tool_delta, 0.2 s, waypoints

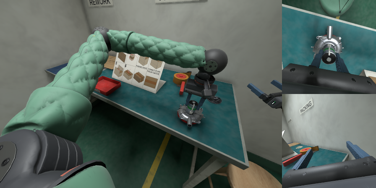R 597 276 422, -10 -13 99, 99 -10 9, 110. L 244 343 349, -1 100 0, -85 -1 52, 39. Base. Head 31 38. Camera 434, 0 62 79, 100 1 0

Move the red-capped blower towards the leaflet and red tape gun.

R501500499 L500501465501500500490 B500500500 E500500
